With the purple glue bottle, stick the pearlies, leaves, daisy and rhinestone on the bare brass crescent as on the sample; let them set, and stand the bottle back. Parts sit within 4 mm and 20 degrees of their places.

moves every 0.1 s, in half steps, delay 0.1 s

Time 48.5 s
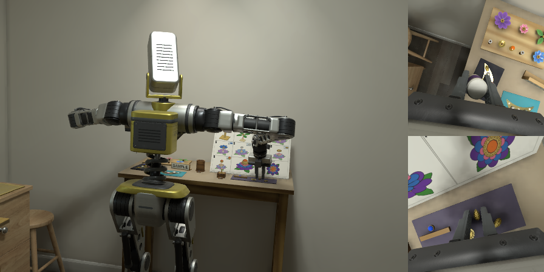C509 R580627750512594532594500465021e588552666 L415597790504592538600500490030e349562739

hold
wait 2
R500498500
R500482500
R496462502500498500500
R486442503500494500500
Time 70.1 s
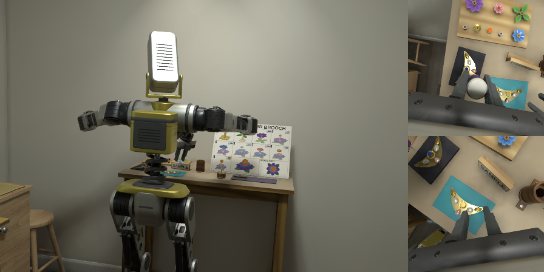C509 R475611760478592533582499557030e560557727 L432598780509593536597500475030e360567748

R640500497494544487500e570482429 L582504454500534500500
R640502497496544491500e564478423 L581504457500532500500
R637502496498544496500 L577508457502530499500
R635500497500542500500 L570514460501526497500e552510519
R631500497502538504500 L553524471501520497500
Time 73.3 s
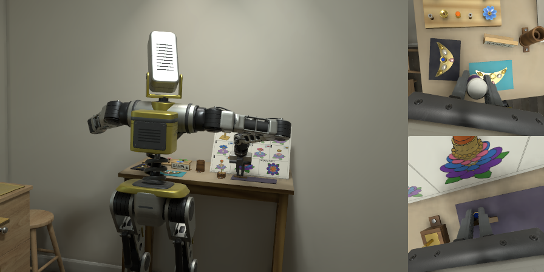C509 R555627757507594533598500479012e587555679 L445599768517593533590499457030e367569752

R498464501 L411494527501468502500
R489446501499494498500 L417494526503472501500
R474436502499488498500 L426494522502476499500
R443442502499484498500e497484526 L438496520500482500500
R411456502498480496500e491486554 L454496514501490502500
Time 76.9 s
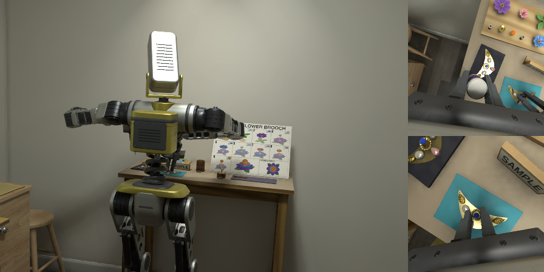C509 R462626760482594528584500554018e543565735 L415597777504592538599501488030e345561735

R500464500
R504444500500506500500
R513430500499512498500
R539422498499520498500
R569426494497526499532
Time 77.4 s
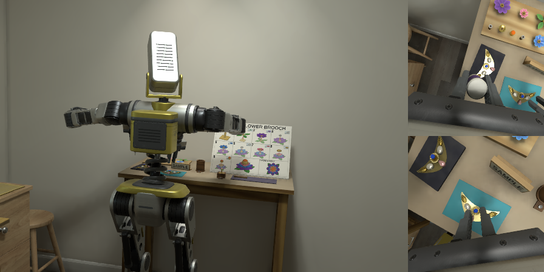C509 R465612760484595529588500548018e544559736 L415597777504592538599500488030e345561735

R598450491497532499500
R617476488499536498500
R625490486499538498500e588486431
R628494487499538498500e587482420
R625496486496538497500 Le497494499
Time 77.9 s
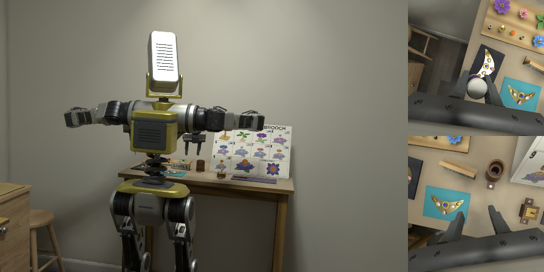C509 R495602757495595531598500517050e565552723 L415597777504592538599500488030e345561734

R623496487496536497500
R614496487499532498500
R602498489499528498500
R588496492499522498500
R574496492499516498500
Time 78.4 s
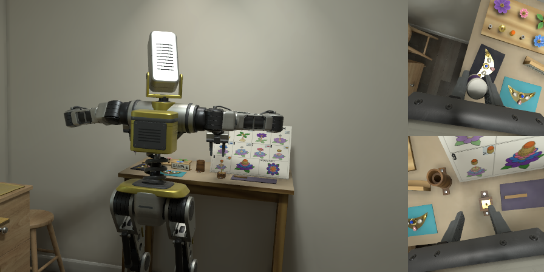C509 R524601754505595530599499489050e582550699 L415597777504592538599500488030e345560734

R561498492501512497500
R546498495501508497500
R526498498500504500500
hold
hold
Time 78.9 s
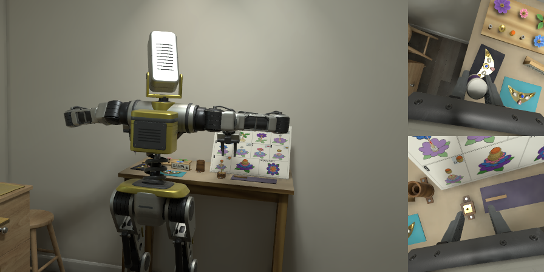C509 R539600752508595529598498478050e586549686 L415597777504592538599501488030e345560734

hold
hold
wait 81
L519498502499502498500
L538498503499506498500
L559496506500510500500
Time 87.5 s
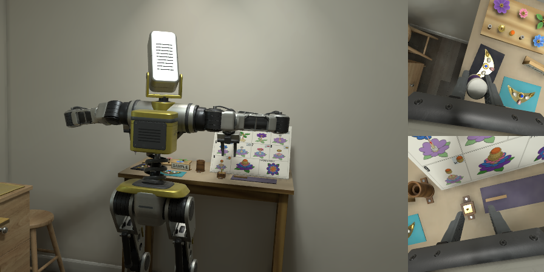C509 R538600752508595529598498479050e586549686 L417597777505592538599500487030e346561736

L576494509498514501500
L592494510498520501500
L603492509498524501500
L606492510500526500500
L606492510500528500500
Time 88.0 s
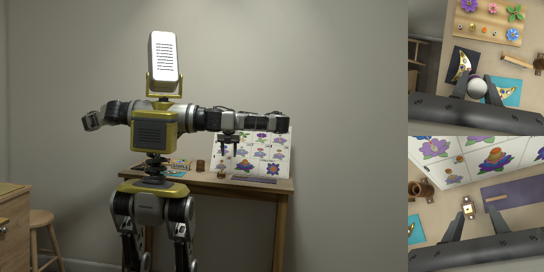C509 R538600752508595529598498479050e586549686 L439595779510593535596500472030e365567752

L607492509500530500500
L607492509499530498500
L606492510501530497500
L606492510502530499500
L606492510502528499500
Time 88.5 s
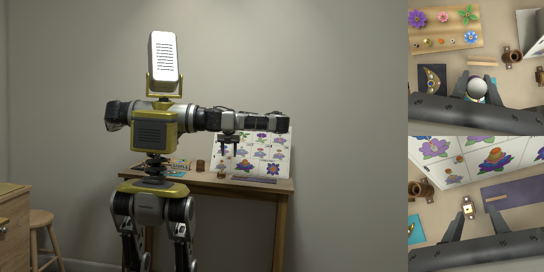C509 R538600752508595529598498479050e586549686 L468593781520593531584500446030e390567762

L606492510503526496500
L601492510503522496500
L594494509503518496500
L576508509501512497500
L555524508
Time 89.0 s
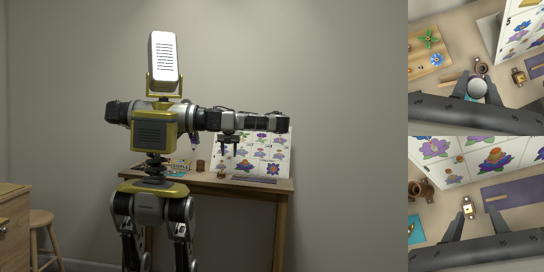C509 R538600752508595529598498479050e586549686 L494591784527592527571500429030e413563764

L532534506
L512538501502500499500
L500534500
L498532501
L500534500
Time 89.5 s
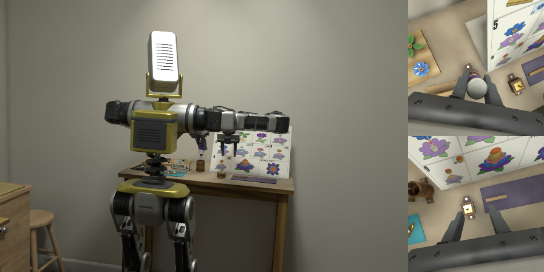C509 R538600752508595529598498479050e586549686 L505600785528592527568501427030e420566763

L500534500
L498532501
L498530501
L500524500
L500516500
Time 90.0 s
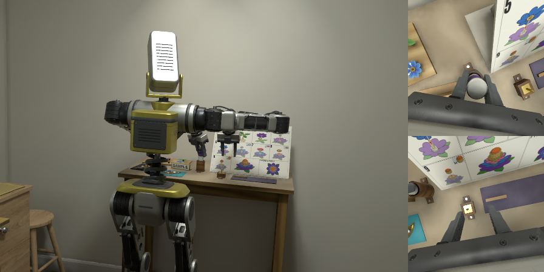C509 R538600752508595529598498479050e586549686 L505609785528592527568500427030e419570762

L500510500
L500506500500500500530
hold
hold
hold
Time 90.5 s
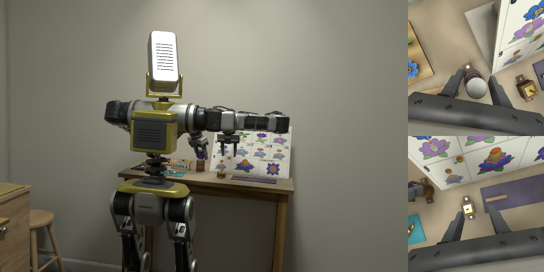C509 R538600752508595529598498479050e586549686 L505612785528592527568500427060e418571761

L500498500
L496482497
L492462493
R500500500 L487442488
L487426487
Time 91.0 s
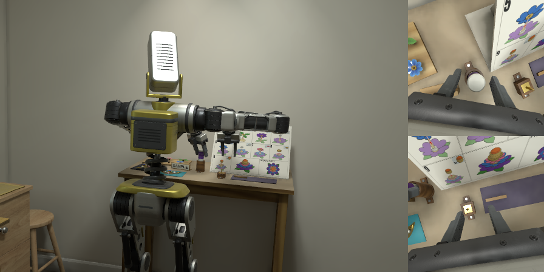C509 R538600752508595529598498479050e586549686 L504606784528592527568500427060e418570762

L486422485
L487424487
L487436488
L489452492
L496476496
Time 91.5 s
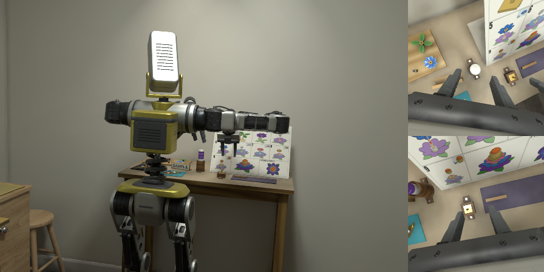C509 R538600752508595529598498479050e586549686 L500586780529592527568500427060e416560765

L499494498
L500500500
hold
hold
hold
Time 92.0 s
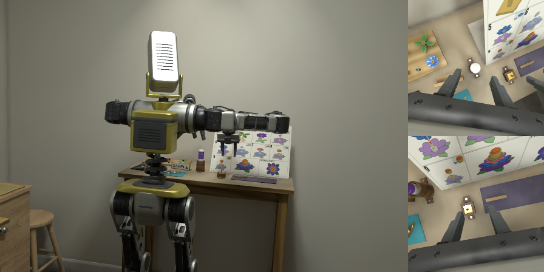C509 R538600752508595529598498479050e586549686 L500584780528592527568501427060e416559765

hold
hold
hold
